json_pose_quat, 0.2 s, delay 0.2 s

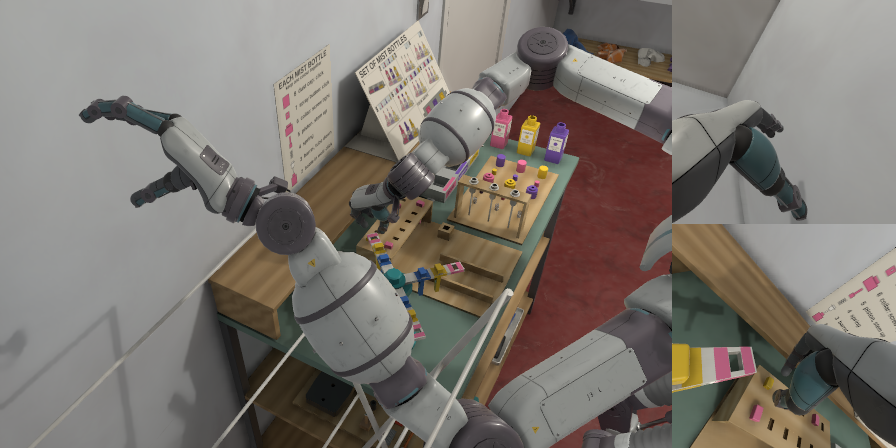R 798 60 144, 0 -25 -97, 100 3 0, 15, tips 21 33 153, 23 83 154, 9 54 93. L 866 667 702, 91 37 -18, -20 0 -98, 119, tips 21 14 152, 30 -130 154, 6 -130 154. Camera 232 1080 1158, 42 -63 -65, -85 -53 -4
{"right": {"position": [0.798, 0.060, 0.144], "rotation": [0.089, 0.691, 0.712, -0.089], "gripper": 0.015, "thumb": [0.021, 0.033, 0.153], "index": [0.023, 0.083, 0.154], "middle": [0.009, 0.054, 0.093]}, "left": {"position": [0.866, 0.667, 0.702], "rotation": [0.544, -0.623, 0.451, -0.336], "gripper": 0.119, "thumb": [0.021, 0.014, 0.152], "index": [0.030, -0.130, 0.154], "middle": [0.006, -0.130, 0.154]}}

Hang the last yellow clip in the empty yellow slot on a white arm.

{"right": {"position": [0.802, 0.064, 0.114], "thumb": [0.022, 0.033, 0.153], "index": [0.022, 0.083, 0.154]}}
